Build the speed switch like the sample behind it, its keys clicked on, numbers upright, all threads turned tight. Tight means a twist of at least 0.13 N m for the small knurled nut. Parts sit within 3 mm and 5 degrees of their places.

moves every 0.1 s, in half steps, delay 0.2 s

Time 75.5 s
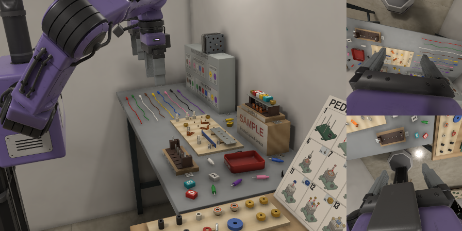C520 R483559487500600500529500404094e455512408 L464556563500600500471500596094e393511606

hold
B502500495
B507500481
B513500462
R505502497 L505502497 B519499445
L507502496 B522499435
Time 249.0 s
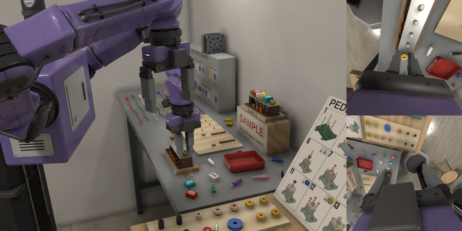C520 R494559432501600500423500436094e432520377 L500619492500600500593500536018e475530564

L498500501500640500500
L498500501500638500500e500500500
L498500501500638500500
L498500501500638500500
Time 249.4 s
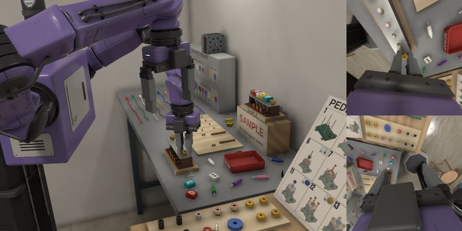C520 R494559432501600500423500436094e432520377 L500619492500600500591500458017e475531566

L498500501500640500500
L498500501500640500500
L498500501501640498500
L498500501501638498500
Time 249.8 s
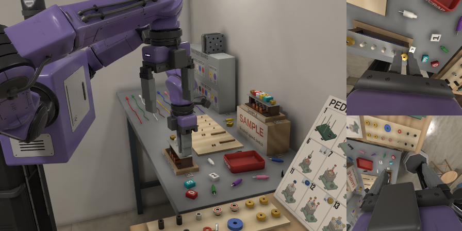C520 R494559432501600500423500436094e432520377 L500619492500600500540500408017e475531566

L498500501501638498500
L498500501502638501500
L498500501502640501500
L498500501502640501500
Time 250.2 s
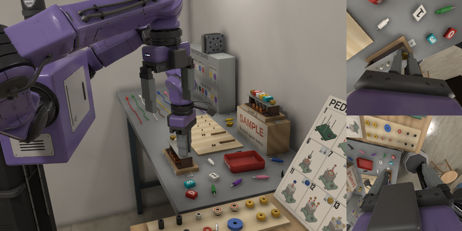C520 R494559432501600500423500436094e432520377 L500619492501600499450500414017e476532566

L498500501500640500500e499496498
L498500501500638500500
L498500501500638500500
L498500501500638500500
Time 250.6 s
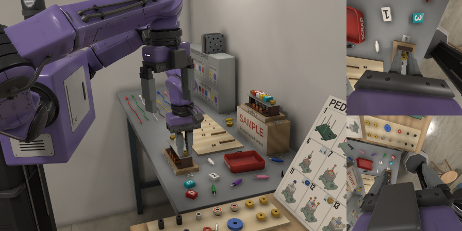C520 R494559432501600500423500436094e432520377 L500619492500600500405500470017e476533566

L499500502500640500500
L499500502500640500500
L499500502500638500500
L499500502501638498500
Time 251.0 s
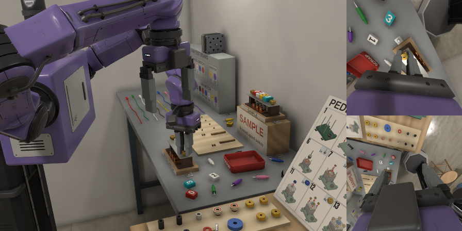C520 R494559432501600500423500436094e432520377 L500619492500600500419500559017e476533566

L499500502501638498500
L499500502500640500500
L499500502500640500500
L499500502500632500500
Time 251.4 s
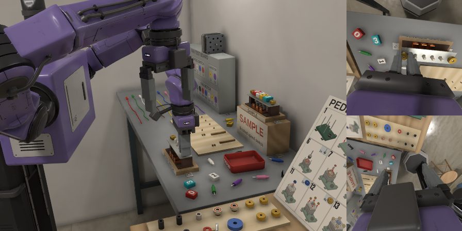C520 R494559432501600500423500436094e432520377 L500619492500600500490500599017e476533567

L499500502500592500500
L498500501500548500500
hold
hold
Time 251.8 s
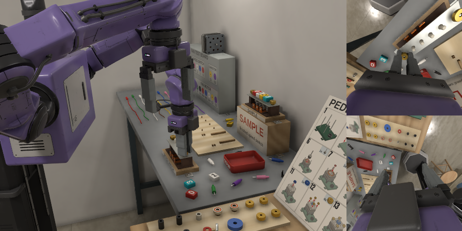C520 R494559432501600500423500436094e432520377 L500619492500600499562500579017e476534567

hold
L499500502500452500510e497492495
L499500502500406500505
L499500502500370500500
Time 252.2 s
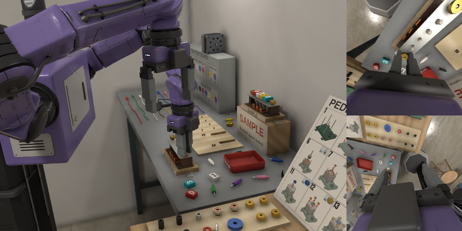C520 R494559432501600500423500436094e432520377 L500619492500600499567500574017e476534567

L500500500500362500500
L500500500500362500500
L500500500500360500500
L500498500500360500500
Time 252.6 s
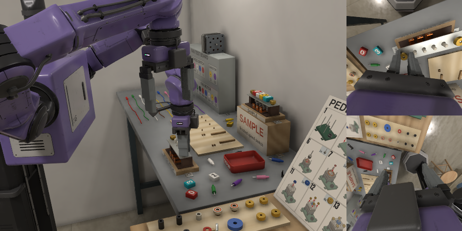C520 R493559432501600500423500436094e432520377 L500620492500600500509500600022e476533566

L500498500500360500500
L500500500500362500500
L498500499500362500500
L498500499498362499500e499496498
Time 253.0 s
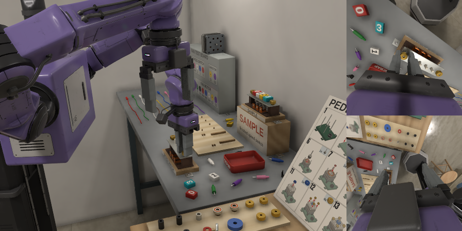C520 R494559432501600500423500436094e432520377 L500619492500600500432500573022e476533566

L500500500498362499500
L500500500498362499500
L500500500500360500500
L500500500499360502500
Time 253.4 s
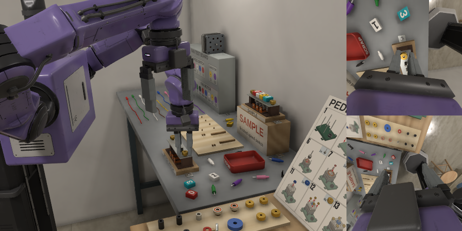C520 R494559432501600500423500436094e432520377 L500620492500600500400500499022e476532566

L500500500499360502500e499496498
L500500500500362500500
L500500500500362500500
L500500500500362500500
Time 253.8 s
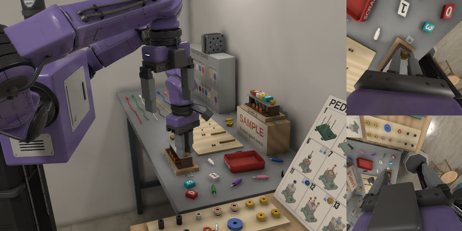C520 R494559432501600500423500436094e432520377 L500620492500600500434500425022e476533566

L500500500500360500500
L499500502500360500500
L499500502500362500500
L500500500500362500500e497492497
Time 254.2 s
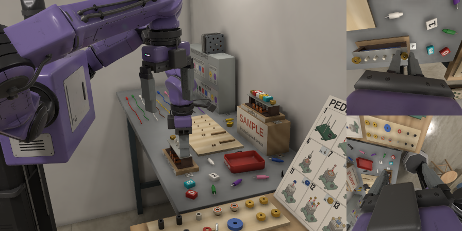C520 R494559432501600500423500436094e432520377 L500620492500600500511500401022e475532566

L500500500500362500500
L500498500500360500500
L498498499499360502500
L498500499499360502500
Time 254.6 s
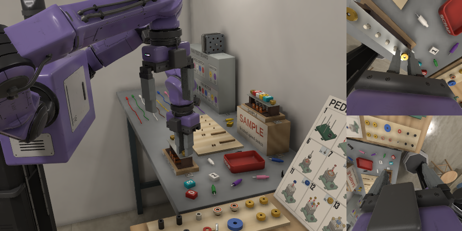C520 R494559432501600500423500436094e432520377 L500620492500600500574500433022e475531565

L500500500500370500500
L500500500500408500500
hold
L500500500500486500500
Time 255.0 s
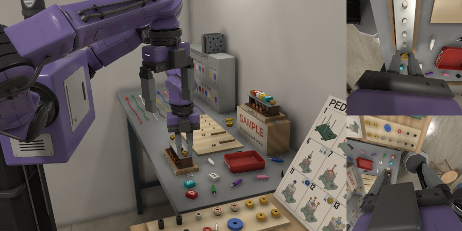C520 R494559432501600500423500436094e432520377 L500620492500600500598500520022e475531565

hold
hold
L500500500500546500486
L500500500500594500500
